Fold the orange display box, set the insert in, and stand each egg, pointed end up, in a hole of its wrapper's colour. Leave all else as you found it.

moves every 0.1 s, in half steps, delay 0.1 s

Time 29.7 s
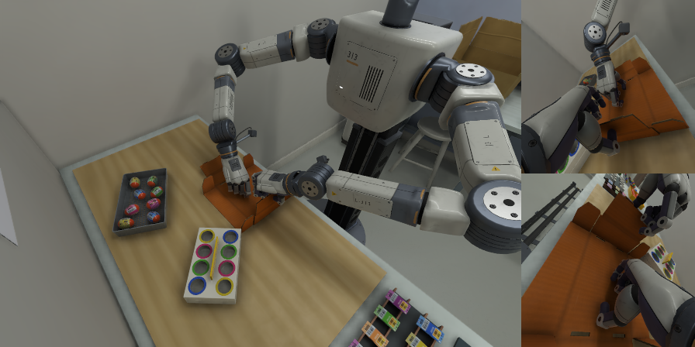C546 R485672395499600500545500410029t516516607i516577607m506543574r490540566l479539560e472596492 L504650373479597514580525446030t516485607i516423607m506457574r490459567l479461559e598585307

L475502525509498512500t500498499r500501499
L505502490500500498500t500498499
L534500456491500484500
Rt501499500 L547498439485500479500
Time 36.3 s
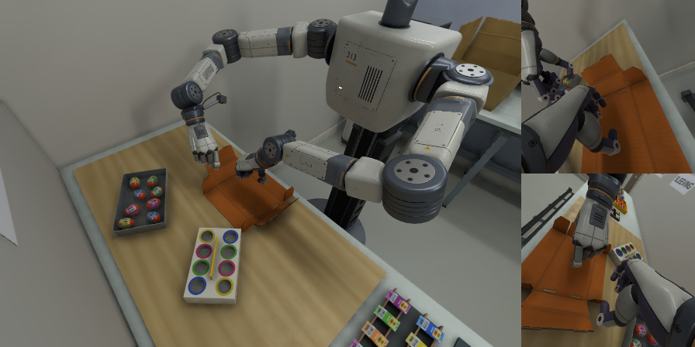C546 R462642398501600498545498411029t516517607i516578608m506543574r490540566l479539560e471584496 L494655394500600500583500445034t517486612i515418615m506457574r490460566l479461559e568584321

Lt499523508i501484506
Li501490500
Lt499507499
hold
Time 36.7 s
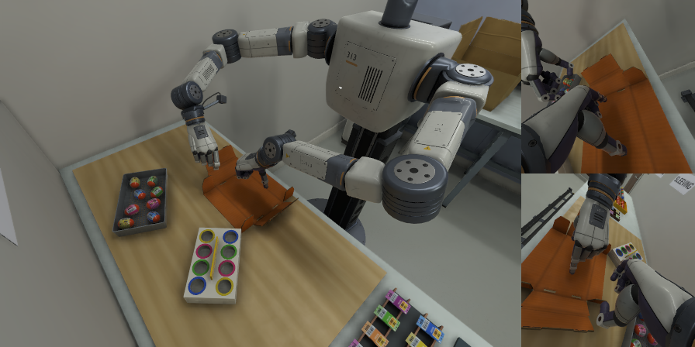C546 R461642398501600498545498410029t516517607i516578608m506543574r490540566l479539560e471584496 L494655394500600500583500445068t517510623i515398625m506457574r490460566l479461559e568584321

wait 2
Rt501499502i500501503
Rt502495509i499507511
Rt502486515i498518516
Rt500477514i500523512
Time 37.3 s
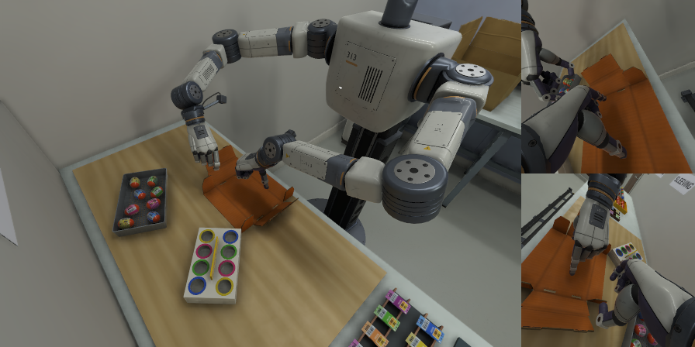C546 R461642398501600498545498410035t517514612i515583616m506543574r490540566l479539560e471584496 L494655394500600500583500445071t515512623i515396624m506457574r490460566l479461559e568584321

Rt498477508i501518505
Rt500485502i501509500
Rt498494500
Rt499498500
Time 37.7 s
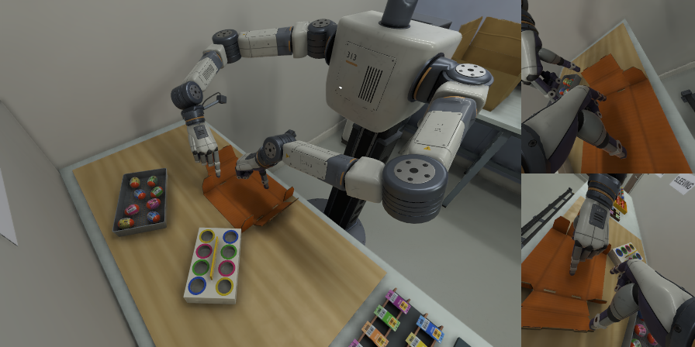C546 R462642398501600498545498410071t517489623i515605624m506543574r490540566l479539560e471584496 L494655394500600500583500445071t515512623i515396624m506457574r490460566l479461559e568584321

hold
hold
R492502494502492498500t500510502i500485502 L500488532492508506500t500490501i500511501
R483504487506486494500t500513502i500483502 L500478566487514513500t500488501i500512501e462490530
R479504483506482492500t500514501i500485501 L499472584483518515500t500485501i500513501
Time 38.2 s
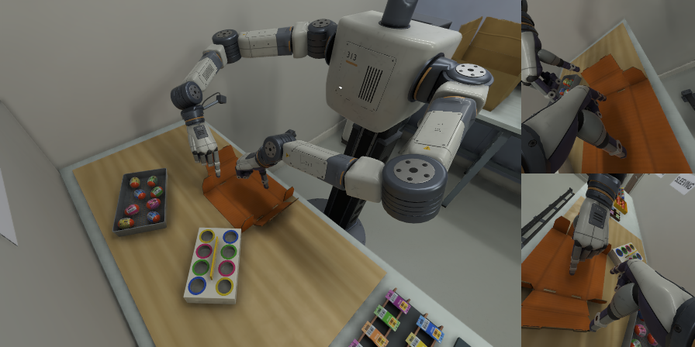C546 R461642398502600499546498411069t515489623i515602625m506543574r490540566l479539560e470584495 L494654396498600498582500443068t515510624i515398625m506457574r490460566l479461559e567584322

R479504483506482494500i500490500 L499474582481518515500t500487500i500511500
R481506483508482494500i500490500 L499472580481518517500t500487500i500511500
R481504481508482494500i500489500 L501474580483518517500t500487500i500510500
R481506483506484494500t500501498i500489500 L500478574483516515500t500488500i500511500
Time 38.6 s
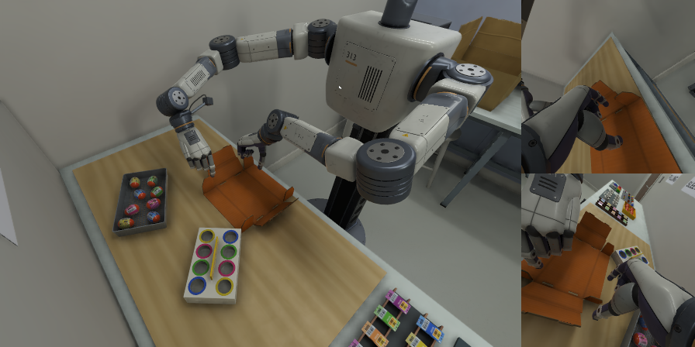C546 R457643395507600504557499418044t516505626i515584626m506543574r490540566l479539560e469586484 L493649412486598486574501433041t515492624i515415626m506457574r490460566l479461559e556582331

R483508485504486494500t500508499i500488499 L502484566485514513500t500490500i500512500
R490516493504490496500t500511500i500494500 L501498546490510509500t500491500i500512500e474494536
R496524496502494498500t500511500i500494500 L500514526494506504500t500491500i500506500
R500530498t500511500i500496500e501506488 L500524508t500498500i500505499
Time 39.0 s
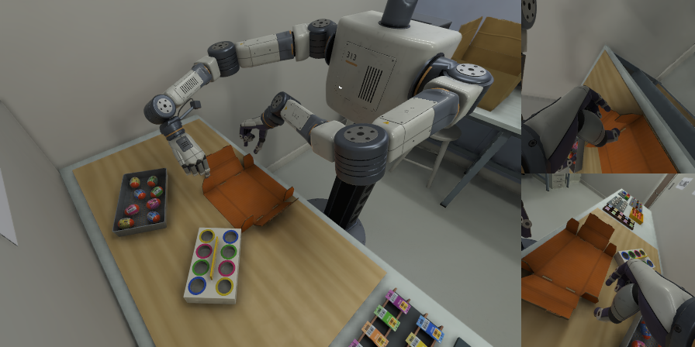C546 R454645392511599508565499424031t516511624i515570625m506543574r490540566l479539560e469587474 L493645425475594478567500426021t515479624i515429626m506457574r490460566l479461559e549581341

R500528498t500511500 L500528502t501484496i502520494m500500498r500499498l500500499
R498518500t500510500 L500520500t500496499i500506499m500499500r500499500l501500500
R500508500t500509498i501488497m500500499r500501499l500500499 L500508500t501482495i502516495m500500498r500499498l500500499
Rt500503500i500499500m500501500r500501500l500500499 Lt499505502i498490503m500500501r500500501l500500501
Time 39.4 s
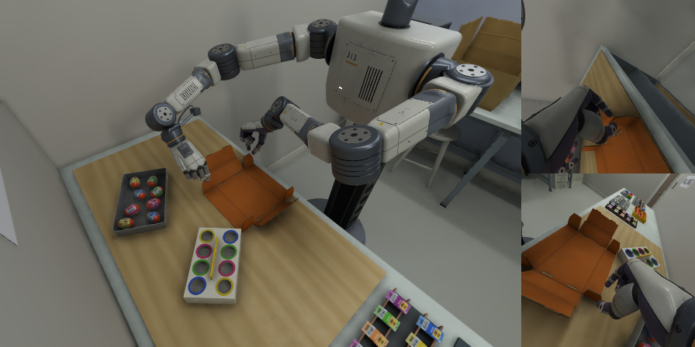C546 R454650392511599509566499425017t516523625i515567625m506543574r490540566l479539560e470589472 L493650427475594477566500425002t516467623i516444623m506457573r490460565l479461559e548584343

Rt500512497i501489497m500500499r500500499 Lm500500501
Rt502523492i504481492m500500497r500500497l500500497 Lt499510503i498488503
Rt499498501i499505501m500500501r500500501l500500501
Rm500500501r500500501
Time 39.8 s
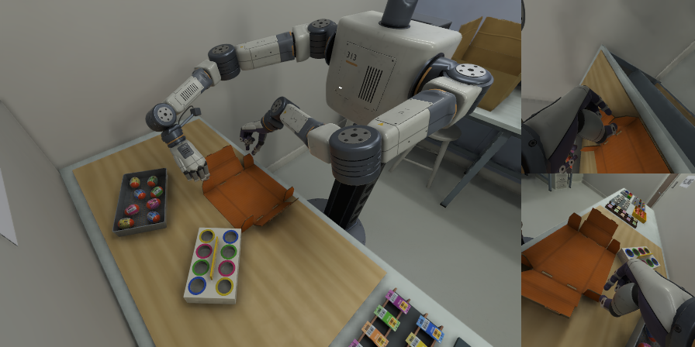C546 R454650392511599509566499425000t516537622i517554622m506543573r490540565l479539558e470589472 L493650427475594477566500425010t515471624i515436625m506456574r490460566l478461560e548584343

Ri497514504m500500502r500500502l500500502 L500498500
Ri499505501
hold
hold
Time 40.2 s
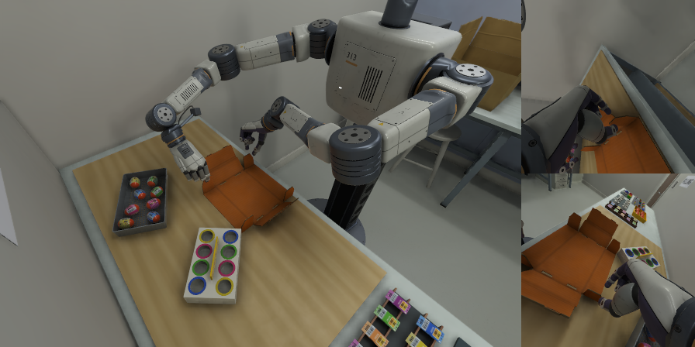C546 R454650392511599509566499425012t515527625i516566625m506543574r490540566l478539560e470589472 L493650427475594477566500425012t515473625i515434625m506456574r490460566l478461560e548583343

R500520500l501500500 L500520500
R500538500 L502540500
R500550500 L502550500
R500546500t501507500i500496500 L500544500t500494500i500504500
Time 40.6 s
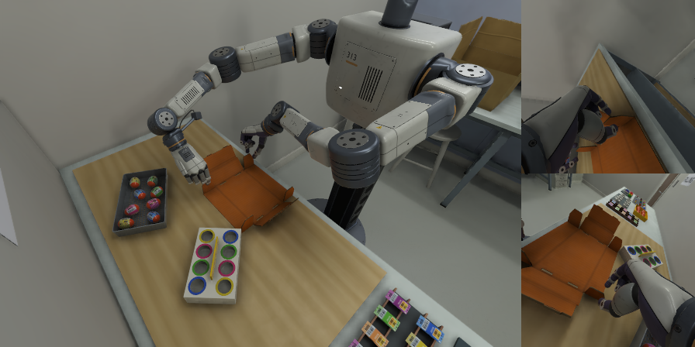C546 R454655392511599509566499425013t515527625i516566625m506543574r490540566l479539560e470591471 L493655427475594477566500425012t515473625i515434625m506456574r490460566l478461560e548586343

R500530500 L500528500
Rt500506500i500495500 Lt500494500i500505500
R500500500t500506500i500495500 L500502500t500495500i500505500
Rt499505500i500495500 Lt500495500i500505500
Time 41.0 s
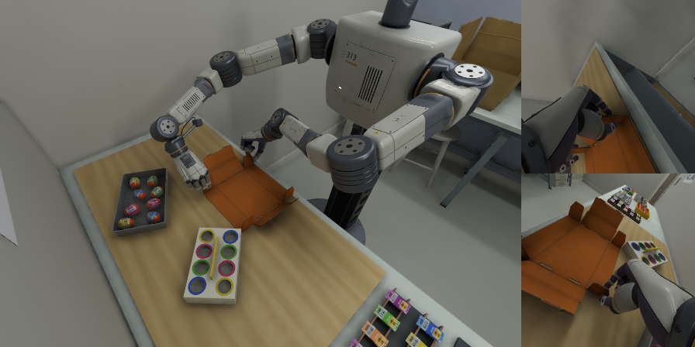C546 R454660392511599509566499425004t515534625i516562625m506543574r490540566l479539560e471594470 L493660426475594477566500425004t515467625i515439625m506456574r490460566l478461560e549591344

Rt500506500i501495500 L500500500t500495500i501505500
Rt500506500i501495500 Lt500495500i501505500
Rt500506499i501495500 Lt500495500i501505500
R502498502i500495500 L500498500t500495500i500505500
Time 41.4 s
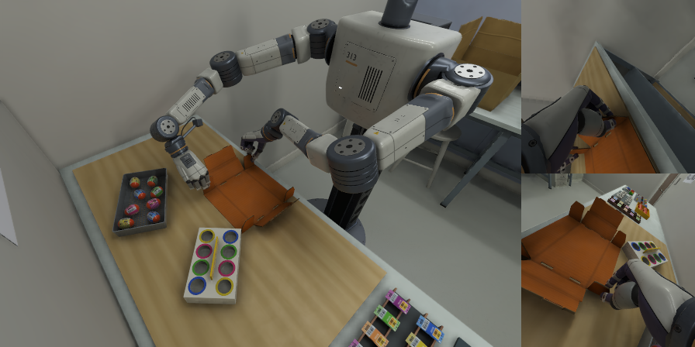C546 R454660392511599509566499425000t515540625i516556626m506543574r490540566l479539560e471594470 L493660426475594477566500425000t515461625i516444626m506456574r490460566l478461560e549591344

R506492504t500505498i500496498 L498492496t500495498i500504498
R510486505t501509497i501491496m500500498r500500498l500500498 L493486490t501491496i501509496m500500498r500500498l501500498
R513484509t502514495i502487494m500500497r500500497 L487484487t501487494i502513494m500500497r500500497e500478492
R517486513m500500497l501500497 L485486483t501487495m500500497l501500497
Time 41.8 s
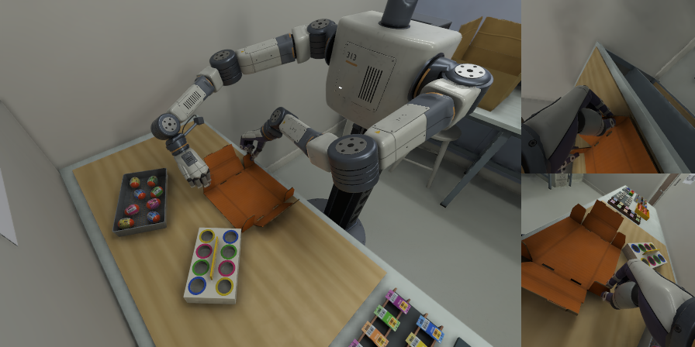C546 R455658392511599509566499425000t514541624i516555625m506544573r490540565l479539559e471593472 L493658426475594478566500425000t516459624i516446625m506456573r490460565l479461559e549590344

R521490517m500500497r500500497 L479490479m500500497r500500497l501500497
R525492523t504513495m500500497r500500497l501501497 L473492476m500500497r500500497
R530496526m500500497e496490536 L468494472m500500497l501500498
R532500528m500500497r500500497l500500498 L468496470t499487496m500500497r500500497l500500498
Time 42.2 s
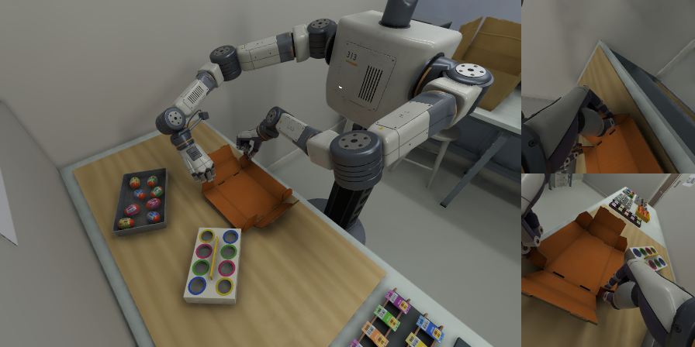C546 R459656396510599508566499425000t512542624i516555625m506544569r490540561l479540555e470592478 L489656422475594478566500425000t517459624i516446625m506456569r490460561l479461556e549586342

R532502528m500500497l500500498 L468500468
R532504528t503511496m500500497r500501497l500500498 L468502470m500500497r500499497l500500498
R527506524i502490496m500500497l500501498 L473506476
R523506521t503511496m500500497r500501498l500501498 L475506479
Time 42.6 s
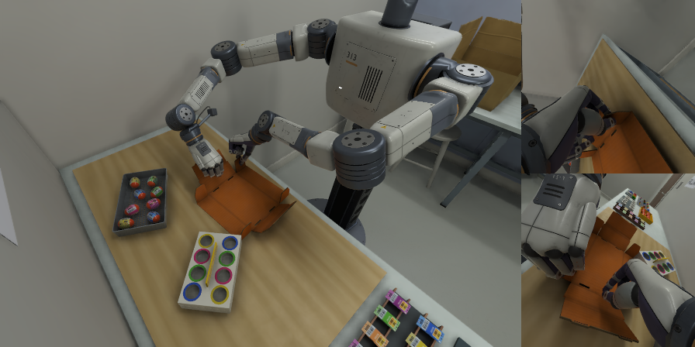C546 R465656401511599509566500425000t513544623i517553625m506544566r490540558l479540553e470591486 L482656416475594477566500425000t516459625i516446625m506456566r491459558l479461553e550584341

R519506515m500501498r499501498 L481506483m500500497r499499498l500499499e498490500
R513504509m500501498l500501499 L489504489e498490500
R494502496r500501499 L506500506
R477496481t503508497i501493497m500501498r500501499l500501499 L523496521t498488495m500499499r500499499l500499499
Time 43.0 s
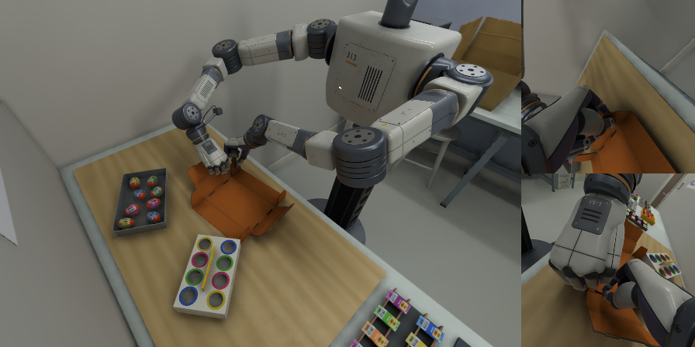C546 R469657404511599509566500425000t513544623i517553625m506545563r490541556l478541551e471591490 L479657413475594477566500425000t516459625i516446625m507456563r490458557l479460552e549583341

R468492470t502502499i500499499m500501500r500502500 L532494530500502500500
R468492470t502501499m500500502r500501501l500500501 L534494528t499491497i502510497
R479496479t502497500i500502500m500499504r500500503l501498502 L521496519t500497499i501503499m500501500
Rt502491501i499507501m500498507r500499503l501497504 L508498508t501501500i500499500r500501500l500501501
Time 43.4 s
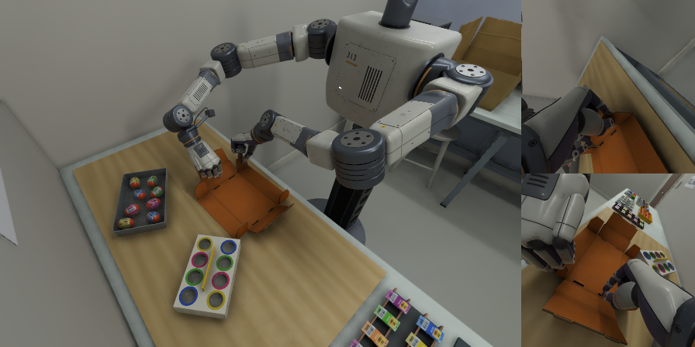C546 R463656399511599509566499425000t513543623i517554625m506545563r490543557l478542551e470592484 L485656419474594477566500425000t515459624i516445626m507455562r490458556l478459551e549584341

R498500500t501487501i498510501m500499508r500499505l500499505 Lt500503500i499497499
Ri498509501m500500504l500499504 Lt500505500i499495500
Rm500500502 Lt500512500i499490500m500500502r500502503l500500503
Rm500500502r500500502l500500502 Lt499509500i499492500m500501507r500501506l501501503
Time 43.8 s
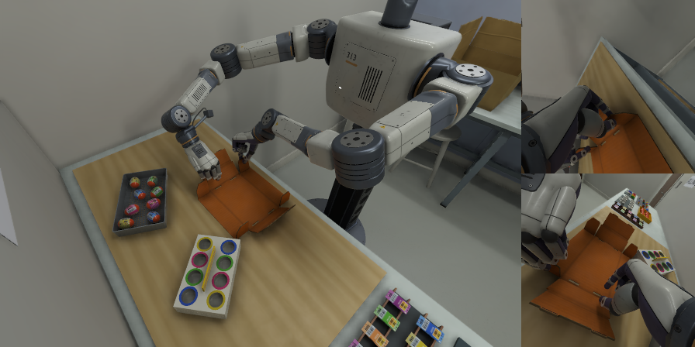C546 R462656398511599509566499425009t515530624i515564626m507544571r490542562l478540556e470592482 L486656419474594478566500425000t516463624i516441625m507456563r490459556l478460552e549584341

Rr500500502 Li499497500m500501506r500501505
Rm500500502l501500502 Lm500502505l501501505
Rm500500502r500500502 Li500501500m500500506r500500502
R500494500t500498500i500503500 L500494500t500502500i500498500r500500502l500499503
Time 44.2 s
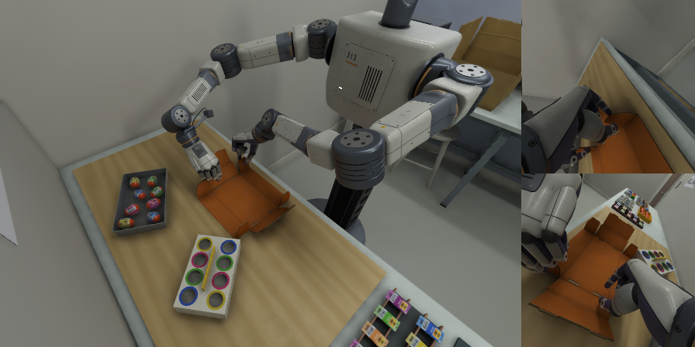C546 R462656398511599509566499425010t515529624i515565626m507544573r490542564l479539558e470592482 L486656419474594478566500425009t515470624i515436626m507458569r490460562l479461557e549584341

R498470498r500499501l500500501e496478504 L502470498502496500500r500500502l500500501
R498446494500500502500t500497500i500503500r500499501 L504446496502490500500t500502500r500500502l500500501
R497448486498500504500 L509446487506474502500r500500502
R497468480496500506500 L515462479510458501500
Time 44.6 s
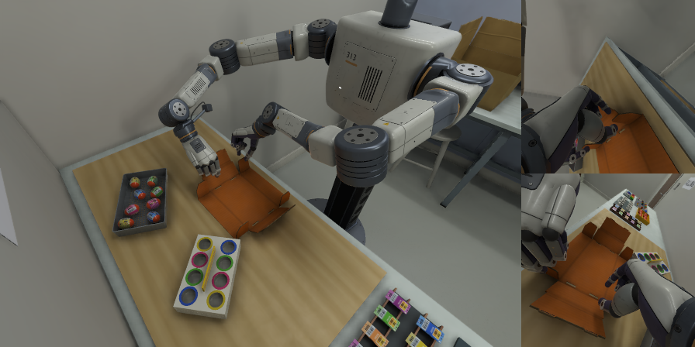C546 R462649397510599509566500425014t514527624i515568626m507544574r490541565l479539559e469588483 L486648419475594477570501428012t515472624i515434626m507457574r490460564l478461559e550581340

R492486472494500506500 L516480473514448499500r500500501e515520483
R488494469492500508500 L518488471516442499500e511520489
R488498467492500508500 L518490469516440499500e510526495
R490496469492500508500 L520490469514440501500e508530500
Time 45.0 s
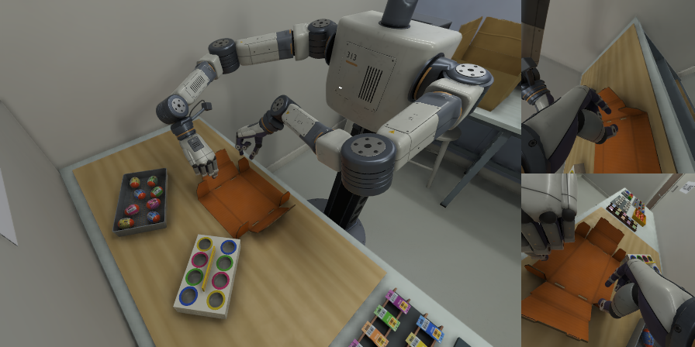C546 R460646392504600504566500425015t514526624i515568626m507544574r490541566l479539560e469587480 L490644413484597480591507460012t515473624i515434626m507457574r490460566l478461559e552584337

R494498470494500506500 L522492467514440501500e508528500
R494504470494500504500 L522496465514438503500
R496510468 L522500463512438507500
R498516468 L522504463511438509500
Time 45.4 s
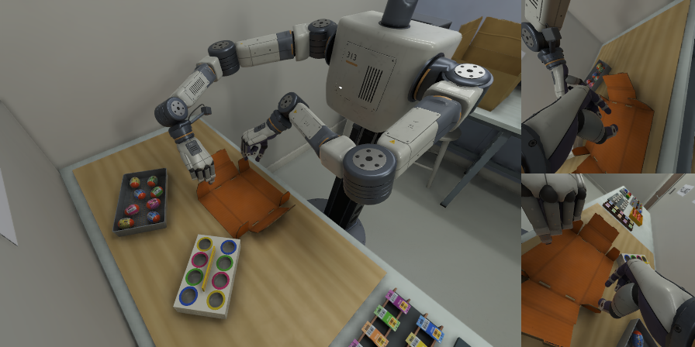C546 R458646385501600500566500425015t514526624i515568626m507544574r490541566l479539560e469587476 L495643406490598485599511504012t515473624i515434626m507457574r490460566l478461559e555591336

R498516470 L524506461511438511500e508534506
R498516470 L524506461511440511500
R500516470 L524506461509440512500
R500516472500500502500 L522506463509442510500
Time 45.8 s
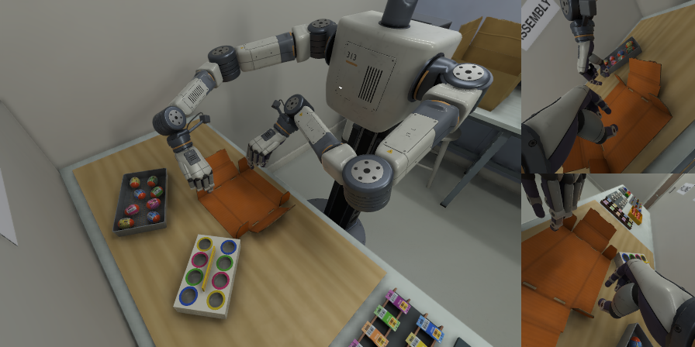C546 R458649379501600500566499425015t514526624i515568626m507544574r490541566l479539560e470589469 L500644398488599488587516546012t515473624i515434626m507457574r490460566l478461559e557598337

R499510482 L515504477506462506500
L506502492
hold
hold
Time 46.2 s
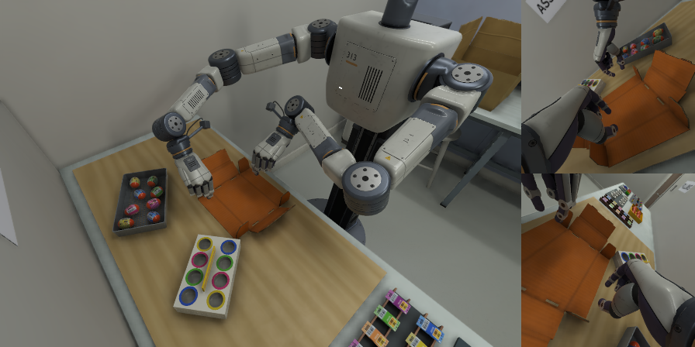C546 R458651375500600500566500425015t514526624i515568626m507544574r490541566l479539560e471590465 L502644394487598489574517565012t515473624i515434626m507457574r490460566l478461559e559604338

hold
R498494500 L491500515496524496500e492478496
R494488502 L484500529491546490500
R492484504 L480498535489558489500
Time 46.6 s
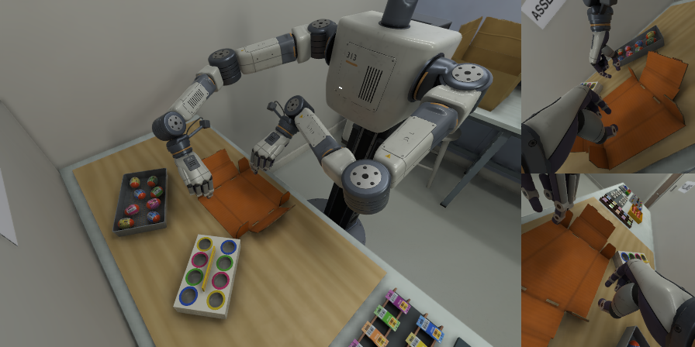C546 R457650376500600500566500425015t514526624i515568626m507544574r490541566l479539560e471590465 L501644396487598488581517557012t515473624i515434626m507457574r490460566l478461559e558603338

R494484504 L480498537489558489500
R496484502 L480498537489558491500e492464492
R494484502 L480500537489558491500e490460495
R492488506502498498500 L482500535489558491500
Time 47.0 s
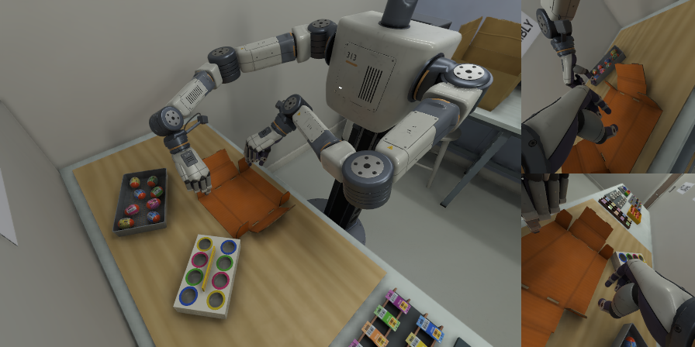C546 R456647376500600500566500425015t514526624i515568626m507544574r490541566l479539560e470589465 L497644403490598485598513517012t515473624i515434626m507457574r490460566l478461559e556595337

R491490513502498496500t501501500i500499500 L484500537490558493500
R489494517504500496500 L484502537488556495500
R483498521506500494500 L484504537486558499500
R483502523508500492500 L486504539486558501500e488468505
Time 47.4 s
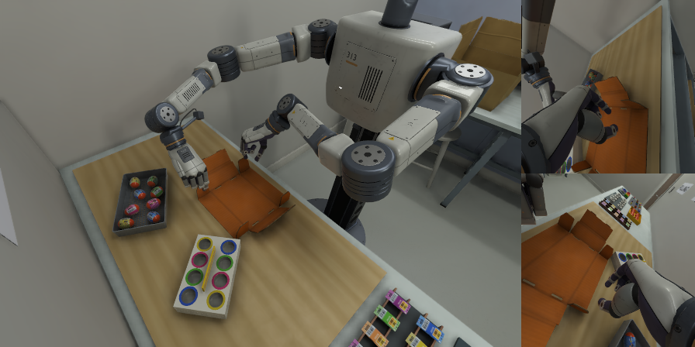C546 R454645379503600502566500425014t515527624i515568626m507544574r490541566l479539560e470588466 L493644411487597480597508475012t515473624i515434626m507457574r490460566l478461559e554589337

R485502523508500492500 L486504537486556501500e486464507
R485502523508500494500 L486504537486556499500e485464511
R483504523506500494500 L488506535488554499500e485468515
R487510519506500494500 L490510527490542501500
